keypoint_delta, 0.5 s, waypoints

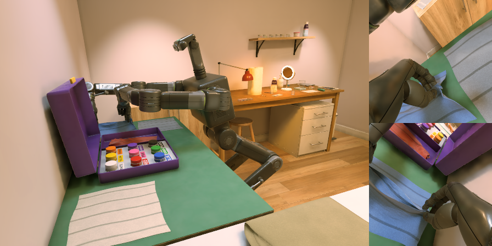R -544 381 1226, 1 100 -2, 31 -2 -95, 0, tips 16 37 124, 25 52 126, 4 50 124, -11 42 56, -22 41 51. L -361 381 1280, -1 100 2, 31 2 -95, 0, tips 15 -38 123, 23 -53 125, 5 -52 124, -10 -43 56, -22 -42 51. Base. Camera 440, -1 31 95, 100 4 0

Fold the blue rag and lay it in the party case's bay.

R506471499500499501500500501t501522491i495488495m501491495r500500500l500500500 L505470501501500498501500498t502482493i498509496m500509495r500500500l501501501 B500500500
